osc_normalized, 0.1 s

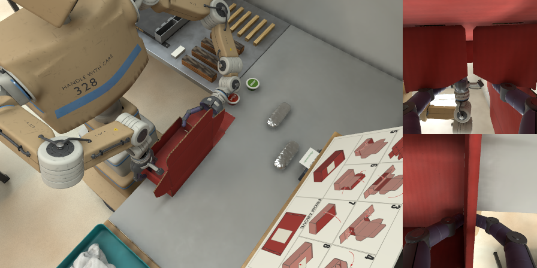R 331 -102 44, -2 -4 -100, 3 -100 4, 7, tips 0 -15 144, 0 10 143. L 360 128 80, 4 -99 -11, 100 5 -1, 64, tips 0 40 146, 0 -41 146. Base. Camera 736 -281 1070, -30 37 -88, 77 63 -1

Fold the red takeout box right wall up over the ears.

[0.000, -0.002, 0.000, 0.000, 0.000, 0.000, 1.00, 0.000, 0.011, -0.002, 0.000, -0.010, -0.006, 0.000, 0.000, 0.000, 0.000, 0.000, 0.000, -0.02, 0.000, 0.000, 0.000, 0.000, 0.000, 0.000, 0.000, 0.000, 0.000]
